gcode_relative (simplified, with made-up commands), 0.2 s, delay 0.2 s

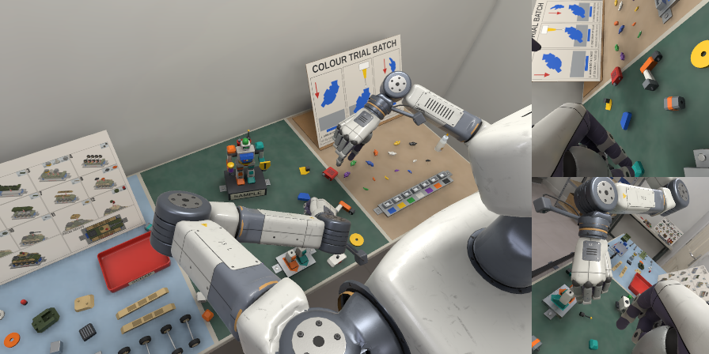R 467 -198 231, -5 26 -97, -18 95 26, 23, tips 15 20 124, 15 73 126, 7 43 74, -10 40 66, -21 39 60. L 396 -51 107, 38 23 -89, -52 86 0, 0, tips 15 -40 124, 17 -50 125, 6 -44 72, -10 -41 63, -21 -39 58. Base. Camera 40 340 960, 51 -34 -79, -50 -87 5

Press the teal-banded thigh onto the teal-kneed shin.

T1 G91 G1 X0.0 Y0.0 Z0.0 A0.0 B0.0 C0.0 S22.5
T2 G91 G1 X2.8 Y4.6 Z10.9 A-0.5 B-0.5 C1.4 S9.6
T2 M100 (thumb) -0.8 17.3 1.1
T2 M100 (index) -2.6 -19.6 2.2
T2 M100 (middle) 0.0 -0.1 2.7
T2 M100 (ring) 0.1 0.1 1.1
T2 M100 (little) -0.4 0.1 3.4
